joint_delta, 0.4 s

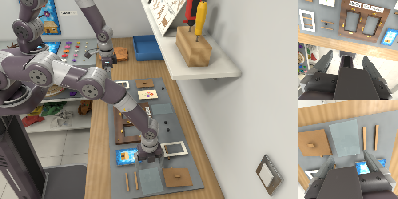R joints 15 83 9 50 -4 37 76, 556 -331 862, 1 -4 -100, -100 -4 -1, 94. L joints -19 26 20 106 0 29 19, 408 69 1084, 0 0 -100, 0 -100 0, 94. Torso joints 876. Base. Camera 432 -909 1709, 15 77 -62, 99 -17 3

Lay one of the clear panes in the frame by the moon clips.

R502507496493525510478500 B500500500
